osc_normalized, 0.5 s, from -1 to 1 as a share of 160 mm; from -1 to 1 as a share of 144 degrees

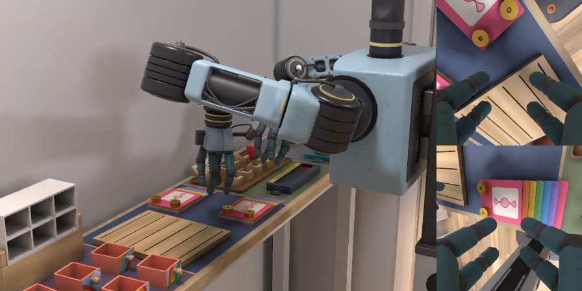R 370 -151 944, 1 53 -85, 1 -85 -53, 24, tips 19 -20 131, 19 20 131, -19 20 131, -19 -20 131. L 406 43 928, 5 6 -100, -75 66 0, 40, tips 19 28 131, 19 -28 131, -19 -28 131, -19 28 131. Base. Camera -336 1298 1455, 48 -83 -29, -87 -50 -1

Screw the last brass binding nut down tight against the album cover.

[-0.068, -0.143, 0.027, 0.000, 0.000, 0.000, 0.57, 0.000, 0.000, 0.000, 0.000, 0.000, 0.000, 0.000, 0.000, 0.000, 0.000, 0.000, 0.000, -0.044, 0.183, 0.082, 0.001, 0.000, -0.006, 0.28, 0.000, 0.000, 0.000, 0.000, 0.000, 0.000, 0.000, 0.000, 0.000, 0.000, 0.000, 0.000, 0.000, 0.000, 0.000]
